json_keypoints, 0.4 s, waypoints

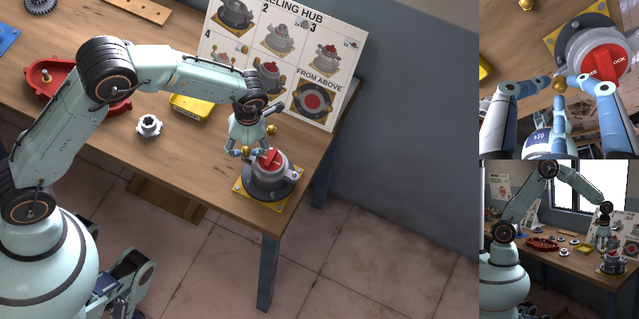R 388 -301 118, 0 1 -100, -82 -57 0, 29, tips 0 -23 146, 19 10 146, -20 12 146. Base. Camera -426 -791 1834, 40 25 -88, 54 -84 1
{"arm": {"points": [388.2, -301.5, 238.5, 407.8, -286.6, 118.5, 367.3, -314.8, 118.5], "thumb": [0.0, -23.0, 146.1], "index": [19.2, 10.3, 146.5], "middle": [-20.0, 11.9, 146.0]}, "base": [0.0, 0.0, 0.000]}

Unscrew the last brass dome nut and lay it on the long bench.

{"arm": {"points": [387.9, -301.4, 234.5, 411.5, -308.0, 114.4, 363.6, -293.4, 114.6], "thumb": [0.0, -23.3, 146.2], "index": [19.8, 11.3, 146.9], "middle": [-20.3, 12.0, 146.1]}, "base": [0.2, -0.3, 0.000]}
